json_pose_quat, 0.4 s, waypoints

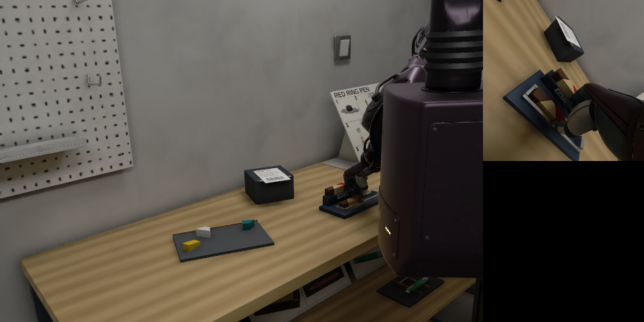R 71 -581 35, -14 -17 -98, 69 -73 3, 6, tips 13 26 104, 13 53 105, 5 37 53, -9 36 47, -18 35 43. Base. Camera 239 553 481, 12 -95 -28, -99 -11 -5
{"arm": {"position": [0.071, -0.581, 0.035], "rotation": [0.055, 0.924, 0.366, -0.096], "gripper": 0.006, "thumb": [0.013, 0.026, 0.104], "index": [0.013, 0.053, 0.105], "middle": [0.005, 0.037, 0.053], "ring": [-0.009, 0.036, 0.047], "little": [-0.018, 0.035, 0.043]}, "base": [0.000, 0.000, 0.000]}

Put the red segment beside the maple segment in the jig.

{"arm": {"position": [0.071, -0.581, 0.034], "rotation": [0.054, 0.924, 0.367, -0.096], "gripper": 0.012, "thumb": [0.014, 0.022, 0.104], "index": [0.013, 0.058, 0.105], "middle": [0.005, 0.036, 0.054], "ring": [-0.008, 0.034, 0.048]}}
